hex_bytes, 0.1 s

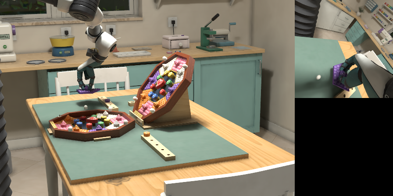R -273 453 2097, 1 100 0, -87 0 48, 13, tips 15 32 124, 24 60 126, 6 61 125, -10 43 56, -22 42 51. Base. Camera 1331, 0 24 97, 100 2 0

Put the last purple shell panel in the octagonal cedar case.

88C8858068137ED6C7FFB800800800800800800800800800800800800800800800800800800
